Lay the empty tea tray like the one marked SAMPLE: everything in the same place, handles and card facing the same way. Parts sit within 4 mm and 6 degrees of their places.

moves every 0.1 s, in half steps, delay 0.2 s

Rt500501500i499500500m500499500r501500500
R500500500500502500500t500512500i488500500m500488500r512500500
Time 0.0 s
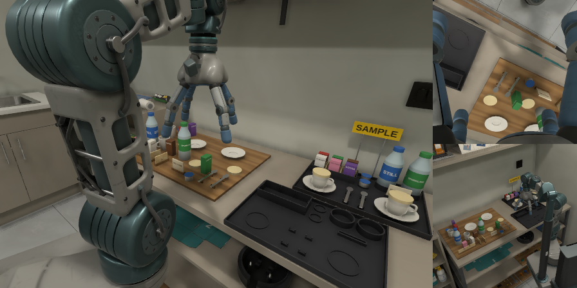C523 R497540373500600500442500582160t500407658i593500658m500593658r407500658e467499311

R499498502500508500500
R498498506500512500500t500511499i489500499m500489499r511500499
R494500511500516500500t500511499i490500499m500490499r510500499
R493504517500520500500t500512500i489500500m500489500r511500500
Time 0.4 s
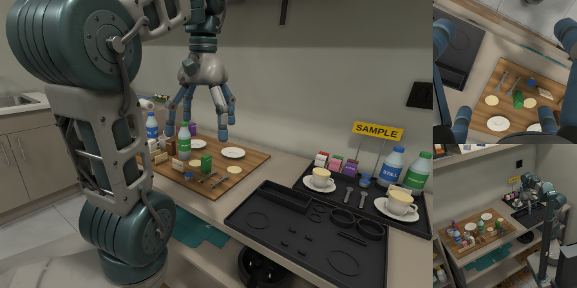C523 R496540374500600500447500584143t500419658i581500658m500581658r419500658e467499312

R488508524500526500500t500512500i488500500m500488500r512500500
R486514531500532500500t500513500i488500500m500488500r512500500
R484518539500536500500t500512500i488500500m500488500r512500500
R482520543500536500500t500512500i488500500m500488500r512500500
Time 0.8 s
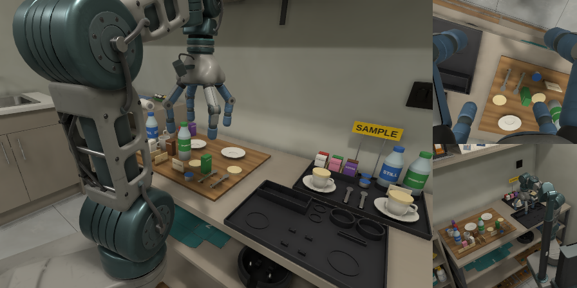C523 R494542378500600500463500593114t500435657i568500658m500568658r432500658e467499316

R482522545500536500500t500512500i488500500m500488500r512500500
R479524546500538500500t500512500i488500500m500488500r512500500
R479524546502538501500t500512500i488500500m500488500r512500500
R479526546502538501500t500512500i488500500m500488500r512500500
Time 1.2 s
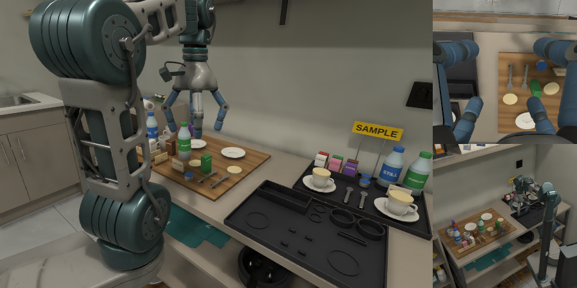C523 R490547388500600499490501600084t500450657i554500658m500554658r446500658e466499322

R481526546500538500500t500512500i488500500m500488500r512500500
R480528548500536500500t500512500i487500500m500487500r513500500
R479528548501536498500t500512500i487500500m500487500r513500500
R479530546501538498500t500505500i487500500m500487500r513500500
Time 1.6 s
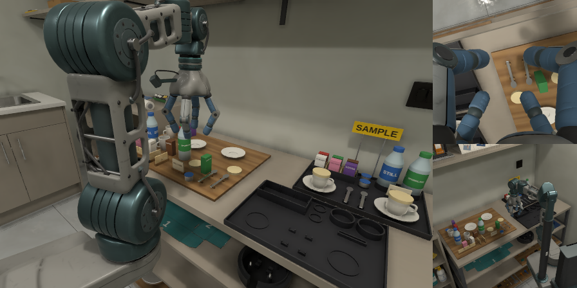C523 R486552398500600500518501598055t500466658i539500658m500539658r461500658e465499330

R479530548501538498500t500504500i494500500m500494500r506500500
R479532548500538500500t500501500
R479532548502536501500t500506498i494500497m500494497r506500497
R479532546502536501500t500501499i498500499m500498499r502500499
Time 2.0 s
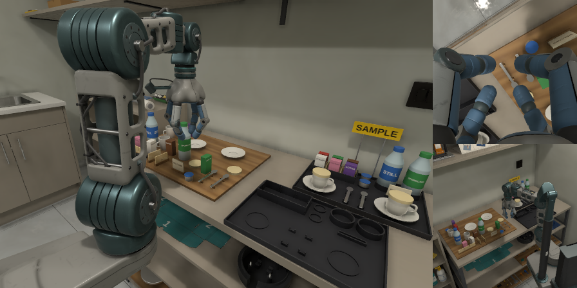C523 R481559408500600499545501589037t500473658i529500658m500529658r471500658e463499339

R479532548502538501500t500504499i493500498m500493498r507500498
R479536548502538501500t500505498i490500496m500490496r510500496
R481538546502538501500t500508497i487500495m500487495r513500495
R481538546500538500500t500496501i504500502m500504502r496500502
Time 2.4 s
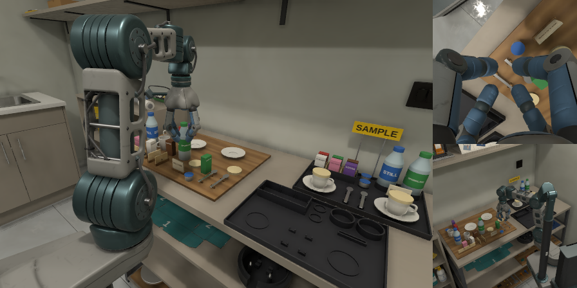C523 R477566418500600500568500574025t500477656i522500655m500522655r478500655e461500348

R479538546500538500500t500493503
R479540546501536498500
R482542543503536499500t500498501
R483546541502538501500i502500501m500502501r498500501
